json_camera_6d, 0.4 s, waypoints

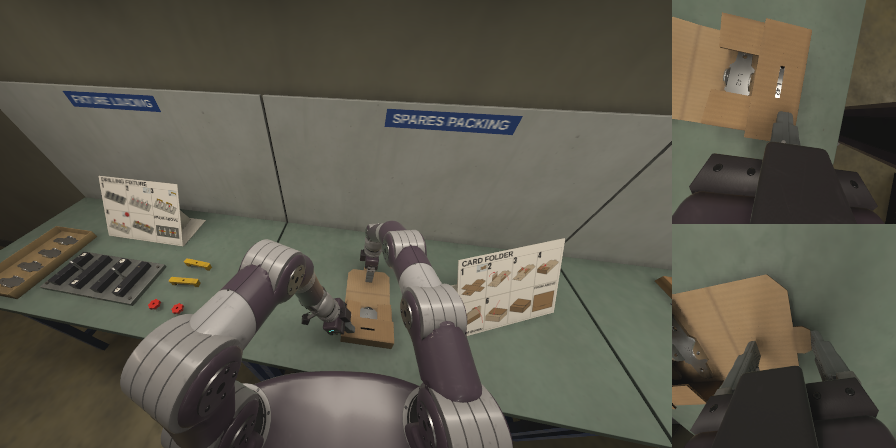R 142 203 955, -1 77 64, 13 -63 76, 74. L 46 350 746, 50 67 55, -12 69 -72, 0. Base. Camera 1706, 0 -72 -70
{"right": {"position": [0.142, 0.203, 0.955], "rotation": [-0.991, -0.092, 0.093, 0.130, -0.635, 0.762], "gripper": 0.074}, "left": {"position": [0.046, 0.350, 0.746], "rotation": [0.860, -0.286, -0.424, -0.125, 0.687, -0.716], "gripper": 0.000}, "base": [0.000, 0.000, 0.000]}

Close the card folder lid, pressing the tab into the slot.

{"right": {"position": [0.142, 0.215, 0.972], "rotation": [-0.991, -0.092, 0.093, 0.130, -0.630, 0.765], "gripper": 0.073}, "left": {"position": [0.046, 0.353, 0.749], "rotation": [0.861, -0.286, -0.421, -0.124, 0.685, -0.718], "gripper": 0.000}, "base": [0.000, 0.000, 0.000]}
